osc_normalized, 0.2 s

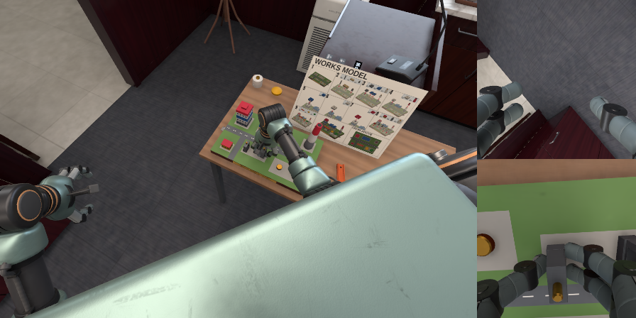R 472 -284 55, 0 1 -100, 77 64 0, 12, tips 0 -15 145, 12 15 146, -12 15 146. L 427 266 305, 46 0 -89, -88 16 -45, 66, tips 0 42 145, 12 -41 147, -12 -41 147. Base. Camera 112 -24 830, 43 -18 -89, -38 -92 0

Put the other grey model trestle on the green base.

[-0.001, -0.003, -0.036, 0.010, -0.003, 0.000, 1.00, 0.000, 0.000, 0.000, 0.000, 0.000, 0.000, 0.000, 0.000, 0.000, 0.000, 0.000, 0.000, 0.000, 0.000, 0.000, -0.05, 0.000, 0.000, 0.000, 0.000, 0.000, 0.000, 0.000, 0.000, 0.000, 0.000, 0.000, 0.000]
